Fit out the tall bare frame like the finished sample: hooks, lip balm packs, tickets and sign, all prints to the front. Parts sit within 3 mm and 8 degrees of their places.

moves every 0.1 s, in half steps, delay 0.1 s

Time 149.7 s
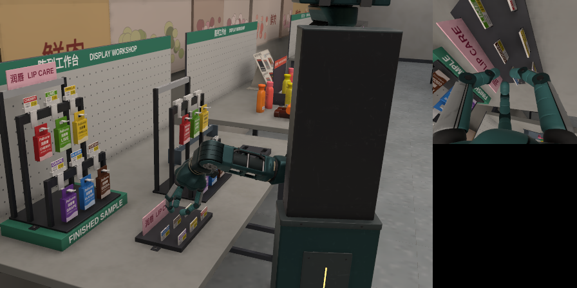C518 R480653558464593509518517403021t500480653i516509652m484509652e568614549

hold
R497502506499502492500
R496506514496502483500
R494510521493504477500
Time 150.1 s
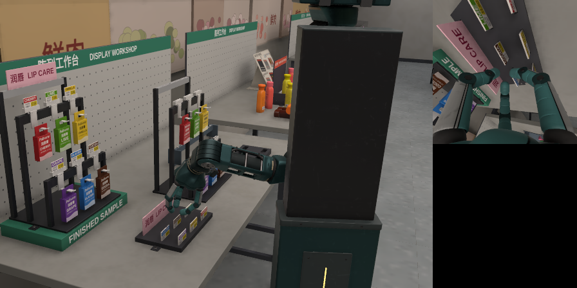C518 R480653559468594509518515403021t500480653i516509652m484509652e567614549

R491514525491506471500
R489514527492506467500
R491512525491504469500
R494508519493504475500
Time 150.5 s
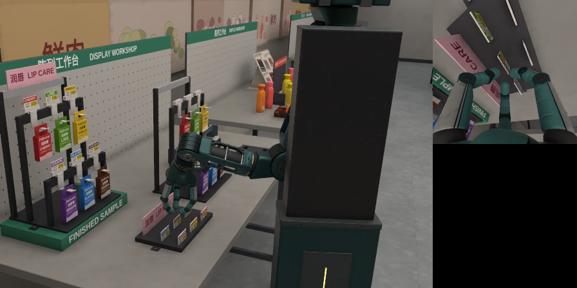C518 R479657564489599503517505402021t500480653i516509652m484509652e555611549

R496506514496502483500
R499502506499502492500
hold
R500500500500500500500
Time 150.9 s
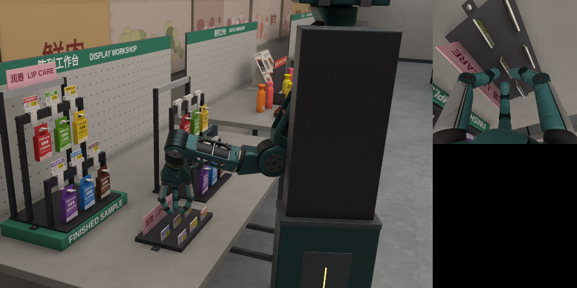C518 R478658566500600500515500401021t500480653i516509652m484509652e546609550

hold
R500502500
R500518500
R500532500t500504499i498499500m502499500
R500534500500500502500t500506499i496498500m504498500
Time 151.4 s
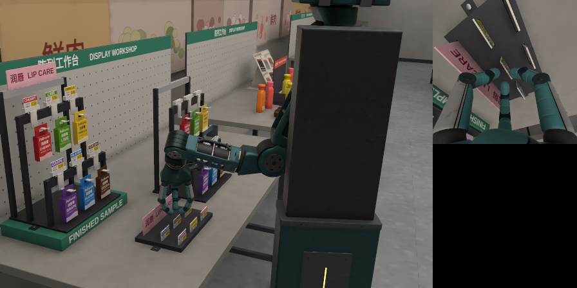C518 R478659566500600500515500401021t500480653i516509652m484509652e546609550

R500528500t500506500
R502516500t500505500i496498500m504498500
R502506500t500504500i496498500m504498500
Rt500505500i496498500m504498500
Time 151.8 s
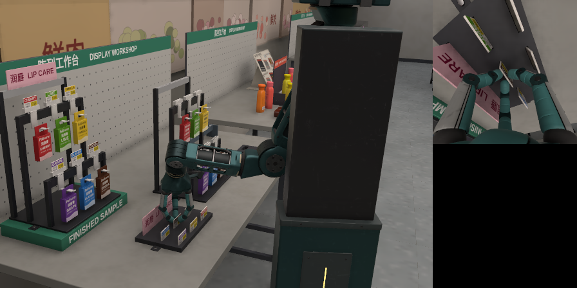C518 R478665566500600500515500401012t500487653i513507652m487507652e547609550

Rt500505500i496497500m504497500
Rt500505500i499500500m505497500
Rt500499500m505497500
Rm505497499
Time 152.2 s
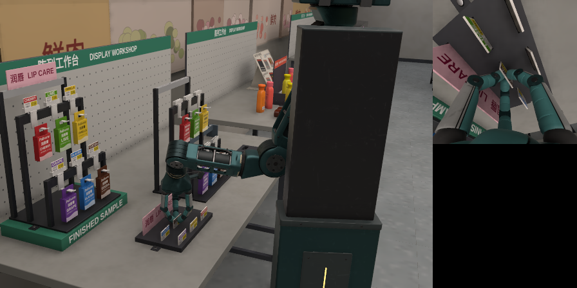C518 R478665566499600500515500401004t500491653i511506653m491505653e547609550

Rt500505497i492495496m505497496
R500498500t500510495i487493493m510494493
R498486500t500513493i483490490m513493490
R500470502t500512494
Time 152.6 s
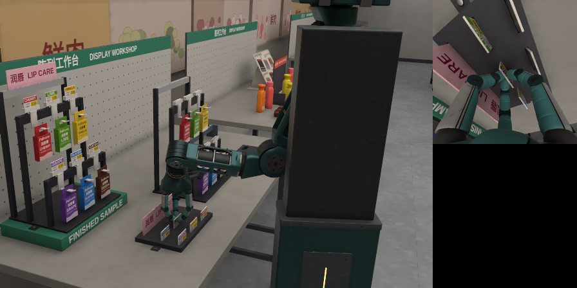C518 R478665566500600500515500401001t500492652i510506653m493504652e547609550

R505454513i485491491
R511440527498502502500m512493492
R520434551
R530434570500504502500
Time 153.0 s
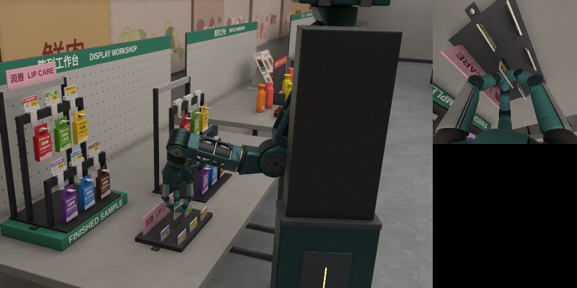C518 R479656569499600499515500401000t500493652i510506653m494504652e548609551

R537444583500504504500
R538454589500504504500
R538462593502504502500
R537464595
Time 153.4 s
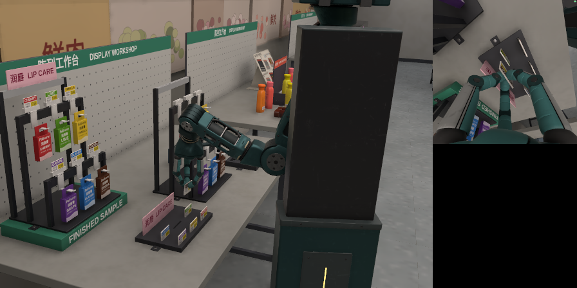C518 R487643586496600498512499401000t500493652i510506653m494504652e551610556

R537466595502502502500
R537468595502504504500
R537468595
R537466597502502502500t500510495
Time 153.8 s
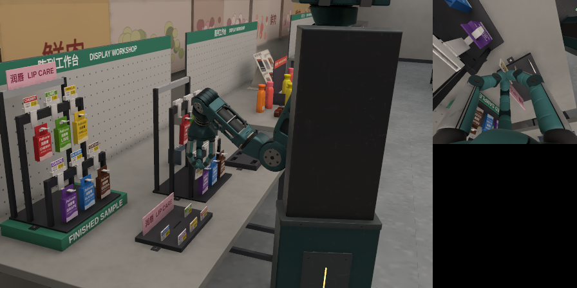C518 R495635607493600499510500400000t500494652i507504651m494504652e552610563

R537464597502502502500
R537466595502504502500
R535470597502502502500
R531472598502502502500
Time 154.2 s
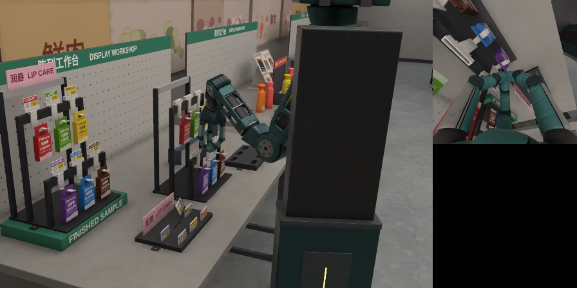C518 R503628629492600500508501400000t500494652i507504651m494504652e550607574

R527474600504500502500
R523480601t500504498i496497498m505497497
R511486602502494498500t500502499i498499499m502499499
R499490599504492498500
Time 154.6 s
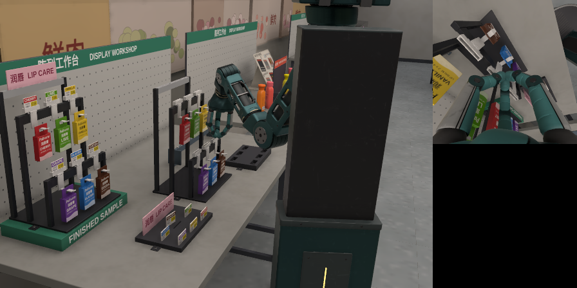C518 R509623651490600501508502400000t500493652i507504651m494504652e549601588

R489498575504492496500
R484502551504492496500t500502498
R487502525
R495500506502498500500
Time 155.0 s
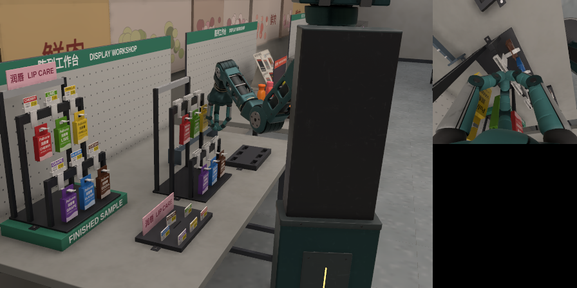C518 R508622668493600502514503401000t500492652i508504652m493504652e546593599

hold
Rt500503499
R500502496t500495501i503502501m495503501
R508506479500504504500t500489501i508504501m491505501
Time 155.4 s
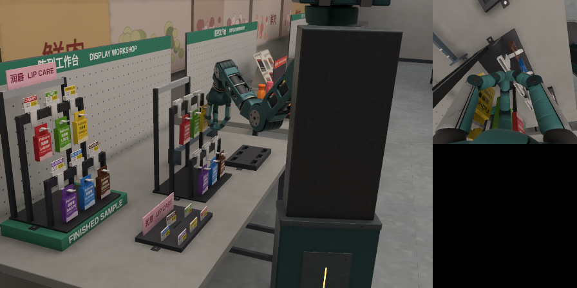C518 R507622669493600503515504401000t500492652i508504652m493504652e546592599

R517510456497508508500t500488500i509505500m490506500
R516516427497510510500t500492500i507504500m493504500
R508520408497510508500
R495524399498508504500
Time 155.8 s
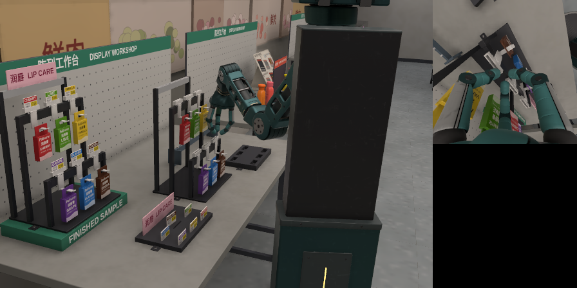C518 R510624660488599502510503401020t500481652i515509652m484509652e550599592

R483526399498506500500
R475528401t500501500
R473528402500502498500
R471528404500502496500
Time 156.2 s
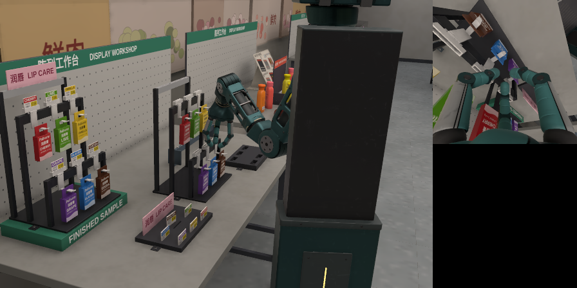C518 R507630637486599502506503400022t500480652i517510652m483510653e553607576

R469528404498502496500
R467528406498502496500
R462530407498502496500
R458532407498500496500
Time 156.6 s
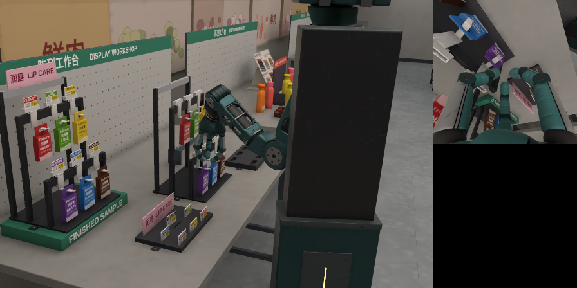C518 R500636616489599503504503400022t500481652i517510652m483510653e555610565

R456534408498500496500
R454534410499500494500
R452534412497498494500
R449534414496498496500
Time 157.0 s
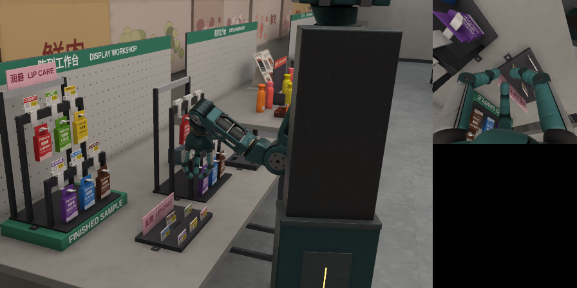C518 R491643596493600503503503400022t500481652i517510652m483510653e553611558

R449536416496498496500
R451534416496498496500
R455532420498498496500
R463526435498498496500
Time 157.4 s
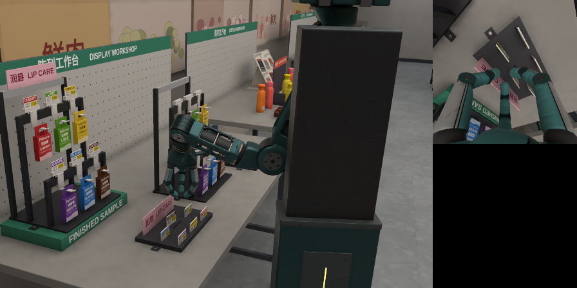C518 R480651577497600501505501400022t500481652i517510652m483510653e546609553

R475518457
R488508479
R497502494
hold
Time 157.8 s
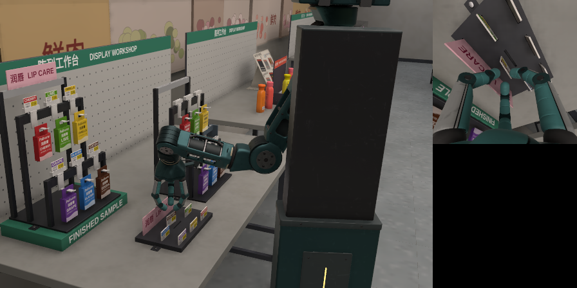C518 R474655567500600501506501400022t500481652i517510652m483510653e541606550

hold
hold
hold
R500518502500500498500
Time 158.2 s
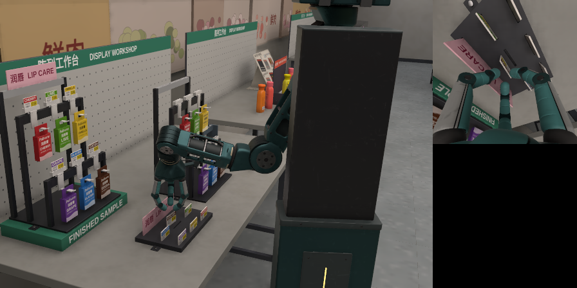C518 R474655567499600500506500400022t500481652i517510652m483510653e541606550

R502534502t500503500i498499500m503499500
R502534502498502498500t500505500i496498500m504497500
R500528502
R500516500t500505500i496498500m505497500
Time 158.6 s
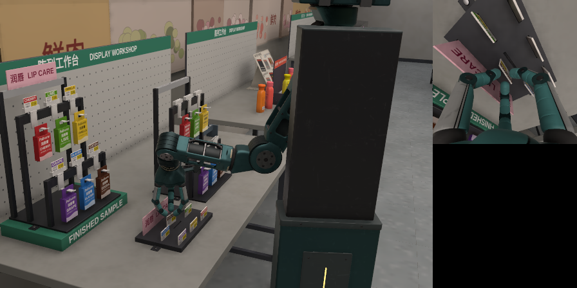C518 R474661567501600500505500400018t500483652i515509652m485509653e540606550

Rt500505500i496497500m505497500
Rt500505500i496498500m505497500
Rt500505500i496497500m505497500
Rt500505500i499500500m505497500
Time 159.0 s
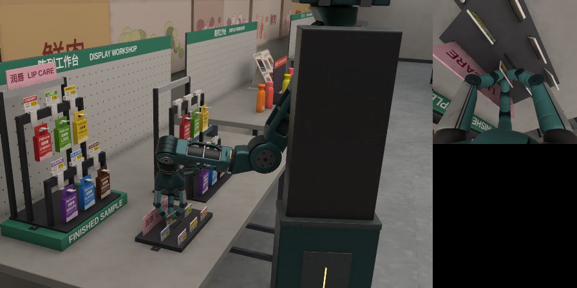C518 R474663567501600500505499400007t500489652i511506653m490506653e540606550

Rt500499500m505497500
Rt500503498i493496496m506497496
Rt500507495i487492492m510495492
R500498500t500511494i484491491m513492490
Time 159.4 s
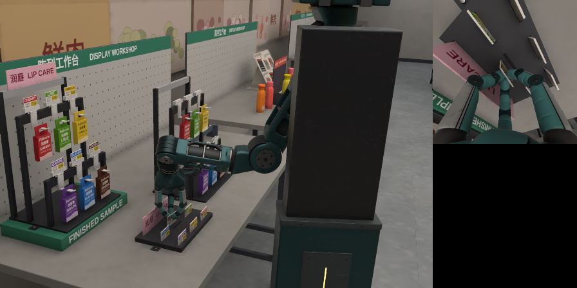C518 R474663567501600500505499400003t500491653i511506653m493504654e540606550

R500486500
R500472504
R508464519502500502500
R518458538
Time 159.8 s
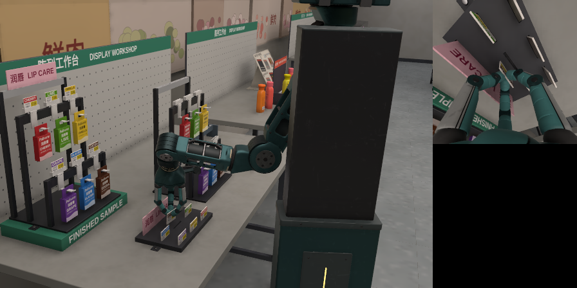C518 R474660567501600500505499400001t500493652i510506652m494504652e540606550

R529454560500500502500
R540452577500500504500
R545454586502502504500
R549458586502502502500
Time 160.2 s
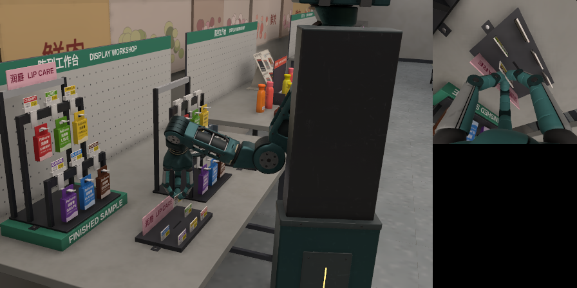C518 R480650579498600500505500400001t500493652i510506652m494504652e545608554

R547460586502502502500
R546462588502502504500
R544462590
R544462590504500502500
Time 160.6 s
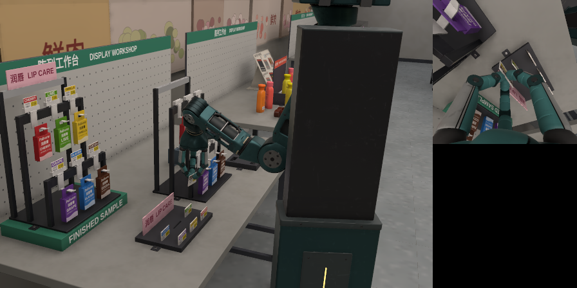C518 R490641599495600500503501400001t500493652i510506652m494504652e550610560

R542462591504500502500
R542464591502500502500
R540466593502500504500
R538466593
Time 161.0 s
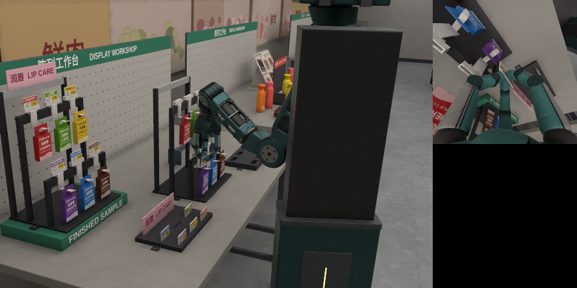C518 R499632619493600502503502400001t500493652i510506652m494504652e551609568

R535468595502500502500
R533468596502498502500
R527470600502496500500
R521474601502494500500
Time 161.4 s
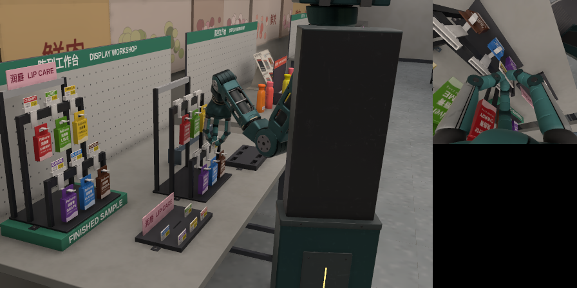C518 R507625640490600502504502400001t500493652i510506652m494504652e550605580

R509482600502492500500
R497490596504490498500
R487498575504488496500
R482502548504490496500
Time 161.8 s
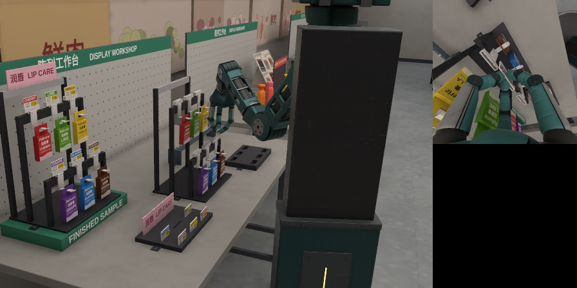C518 R510621662491600502510503401001t500493652i510506652m494504652e548596594

R487502523504494498500
R495500506
hold
hold
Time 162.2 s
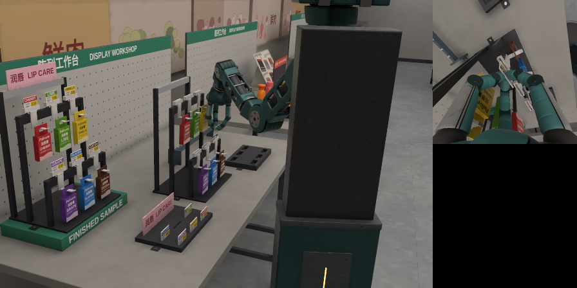C518 R508621669493600504516505401001t500493652i510506652m494504652e546593598

R498510502500502500500
R494520503502502500500
R494522501502502502500
R496518502
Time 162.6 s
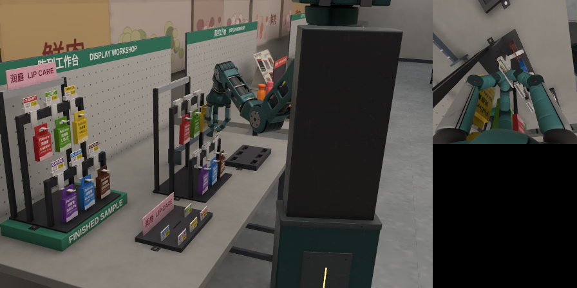C518 R507623669493600504515506401001t500493652i510506652m494504652e546593598

R496514502
R496510502
R496506502
hold
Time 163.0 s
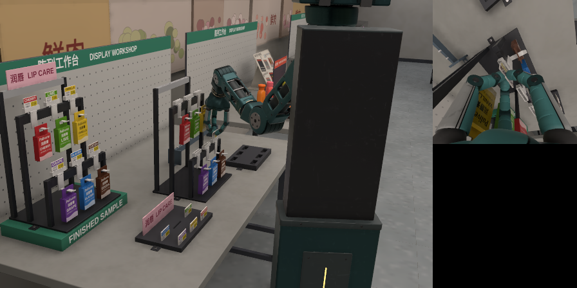C518 R506627669492600505514506401001t500493652i510506652m494504652e546594597

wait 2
Rt500508496i488493493m511494493
Rt500501498i494497496m503498497
Rt500494500i502501499m495503500
Rt500491501i504502500m492504501
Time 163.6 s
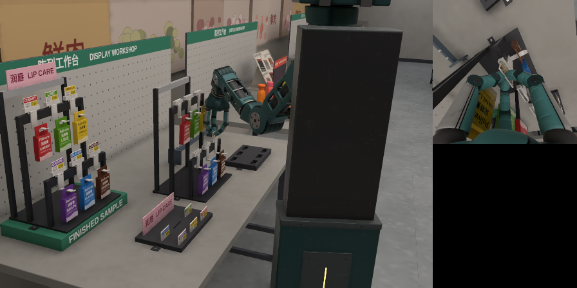C518 R506627669492600505514506401001t500492652i510506652m494504652e546594597

Rt500491501i504503500m492505501
Rt500495501i504502501
Rt500499500i502501500m498501500
hold
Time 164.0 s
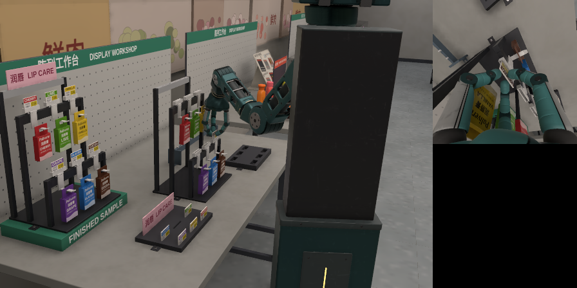C518 R506627670492600505514506401016t500483652i514508652m486508652e546594597

hold
hold
hold
hold
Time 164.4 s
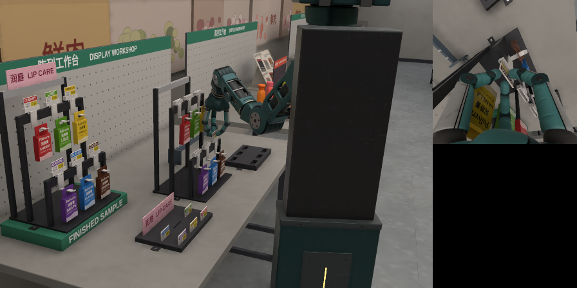C518 R506627670492600505514506401017t500483652i515508652m485508652e546594597

hold
hold
hold
hold
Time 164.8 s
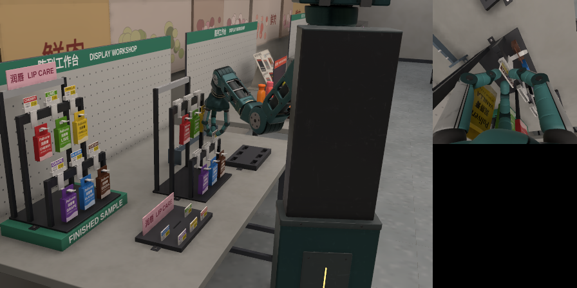C518 R506627670492600505514506401017t500483652i515508652m485508652e546594597

hold
hold
hold
R500484500t500498500i502501500m498501500
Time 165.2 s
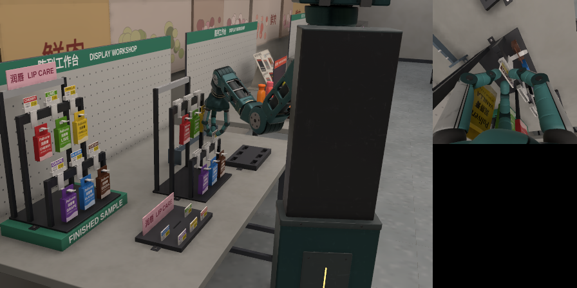C518 R506627670492600505514506401017t500483652i515508652m485508652e546594597

R504468496t500497500
R518468482500500502500
R531476461498500504500
R528490433498500504500
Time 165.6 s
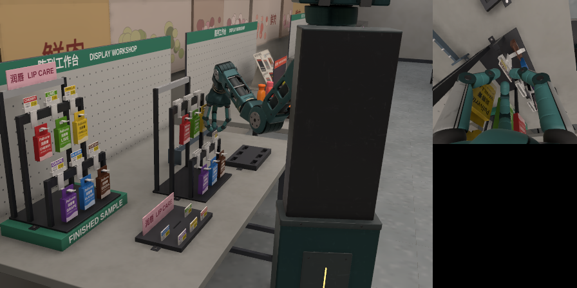C518 R507622668491599505514506401021t500481652i516509652m484509652e547594597

R516504411498500504500
R497518401
R481524399498500498500
R471528402
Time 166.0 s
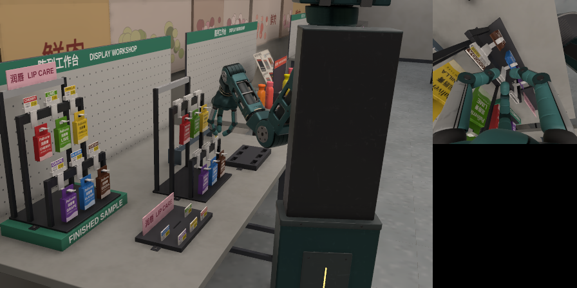C518 R511622650488599504514506401021t500480652i516509652m484509652e551603586

R467530406498500496500
R466530408
R466530408498500498500
R468530406498502498500
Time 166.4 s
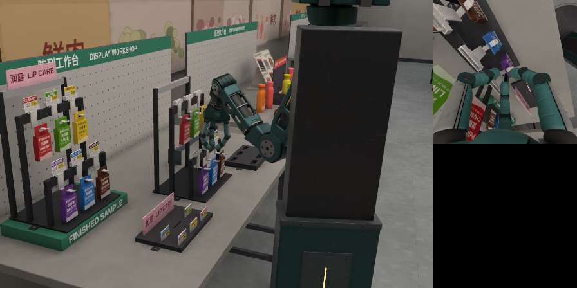C518 R504629629491599504514505401021t500480652i516509652m484509652e553608572

R470532406498502498500
R467532406498500498500
R467532406
R466532408496498498500
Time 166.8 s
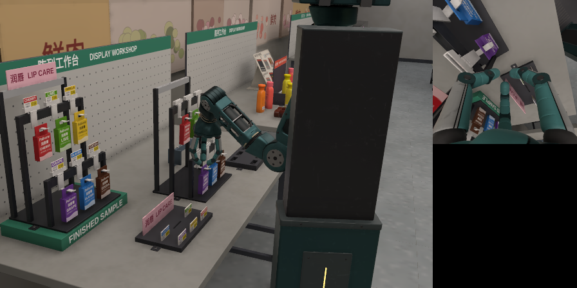C518 R497635608492600503513504401021t500480652i516509652m484509652e555611562

R464532409496498496500
R462534411
R460534411498500498500
R458534411498500496500
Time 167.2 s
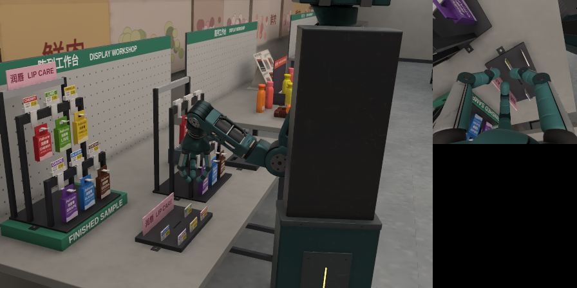C518 R489643588495600502514503401021t500480652i516509652m484509652e554611556

R458532413498498496500
R458534413496498496500
R458534411
R460532413498500498500
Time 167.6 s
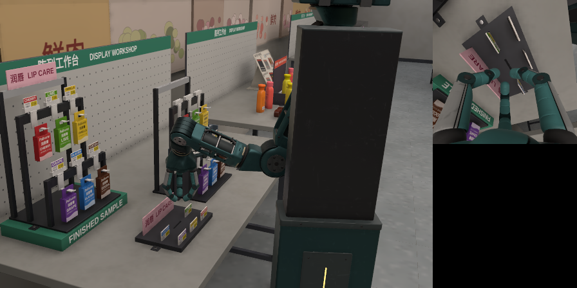C518 R480650568498600502515502401021t500480652i516509652m484509652e547609550

R465530418498498498500
R473524435
R481516454498500500500
R491508477
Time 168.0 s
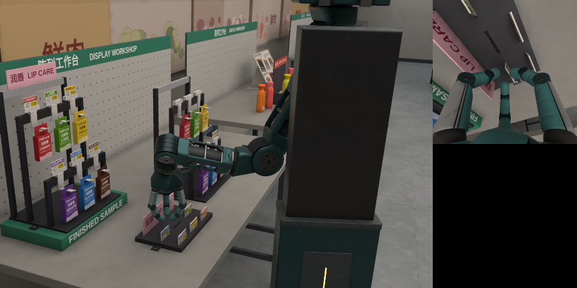C518 R472657551500600501515501401021t500480652i516509652m484509652e540606544

R497502494498500500500
hold
hold
hold
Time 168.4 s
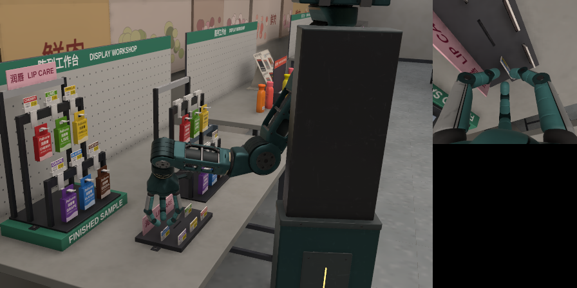C518 R471658548500600500515500401021t500480652i516509652m484509652e538605543

R502516500
R502532500t500502500i498499500m502499500
R502534500t500505500i497498500m504498500
R502528500500500502500
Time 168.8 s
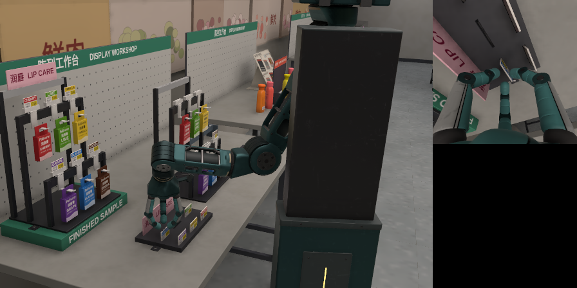C518 R471661548501600500515500401021t500481652i516509652m484509652e538605543

R500516500t500505500i496498500m504498500
Rt500505500i496498500m504497500
Rm504498500
Rt500505500i496498500m504497500
